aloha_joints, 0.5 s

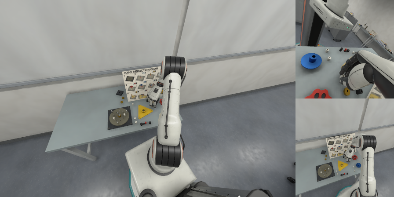R joints 34 44 92 -131 -96 51, 470 -203 35, -3 5 -100, -41 91 5, 3, tips 21 55 177, 34 81 179, 9 79 178, -14 57 88, -30 57 79. Torso joints 542. Camera 10 119 804, 56 -30 -77, -47 -88 0
[0.588, 0.774, 1.600, -2.286, -1.674, 0.891, 0.03, 0.021, 0.055, 0.177, 0.034, 0.081, 0.179, 0.009, 0.079, 0.178, -0.014, 0.057, 0.088, -0.030, 0.057, 0.079, 0.542]

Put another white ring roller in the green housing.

[0.464, 0.589, 1.769, -2.200, -1.638, 0.990, 0.00, 0.022, 0.066, 0.173, 0.033, 0.076, 0.177, 0.009, 0.075, 0.176, -0.015, 0.058, 0.081, -0.030, 0.059, 0.073, 0.542]
